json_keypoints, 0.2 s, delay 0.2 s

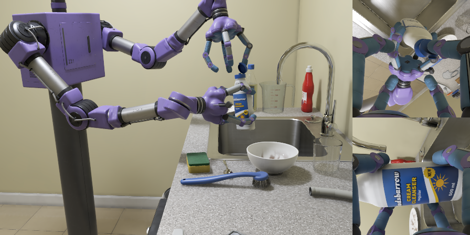R 837 12 144, 62 78 -13, -50 25 -83, 104, tips 0 -63 178, 64 -3 178, -3 60 178, -56 4 178. L 777 37 287, 27 -27 -92, 91 37 16, 84, tips 0 52 179, 52 0 179, 0 -52 179, -52 0 179. Camera 1146 -1214 444, -42 87 -26, 91 42 -4
{"right": {"points": [762.8, -81.5, 159.4, 867.3, -3.9, 195.3, 806.0, 27.5, 92.5], "thumb": [0.0, -63.4, 178.0], "index": [64.2, -2.7, 178.4], "middle": [-3.3, 60.0, 177.9], "ring": [-56.2, 4.2, 177.8]}, "left": {"points": [743.9, 69.0, 397.9, 824.3, 55.9, 295.6, 729.0, 17.1, 278.8], "thumb": [0.0, 52.1, 178.8], "index": [51.8, 0.0, 178.7], "middle": [0.0, -51.8, 178.7], "ring": [-51.8, 0.0, 178.7]}}

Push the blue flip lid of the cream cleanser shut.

{"right": {"points": [762.6, -81.6, 160.9, 863.3, -2.1, 190.4, 809.6, 25.5, 100.3], "thumb": [0.0, -45.6, 174.4], "index": [38.1, 16.1, 170.4], "middle": [14.6, 33.0, 169.9], "ring": [-33.1, -15.8, 169.8]}, "left": {"points": [730.1, 44.1, 388.4, 810.3, 31.0, 285.7, 714.3, -7.8, 269.2], "thumb": [0.0, 52.0, 178.8], "index": [51.4, 0.0, 179.3], "middle": [0.0, -51.3, 179.3], "ring": [-51.3, 0.0, 179.3]}}
